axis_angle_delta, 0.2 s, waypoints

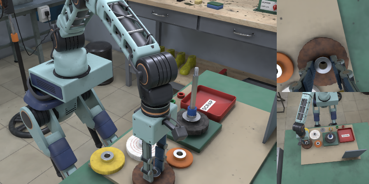R 607 -232 60, 0 1 -100, 0 -100 -1, 35. Base. Camera 922 -691 630, -53 67 -53, 78 62 0

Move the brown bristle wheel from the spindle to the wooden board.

position: 0.0 0.0 -0.6; rotation: -0.05 -0.40 0.91 0.1; gripper: 2.6
base: 0.0 0.0 0.0
